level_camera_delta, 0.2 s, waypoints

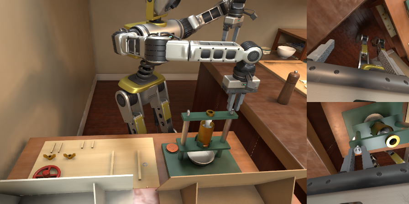R 316 415 643, 1 100 0, -99 1 -13, 18. L 405 292 1079, 0 100 0, -69 0 -72, 110. Base. Camera 703, 3 54 84, 100 -5 0

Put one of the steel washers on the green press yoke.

R500508500500500500498 L500500500 B500500500
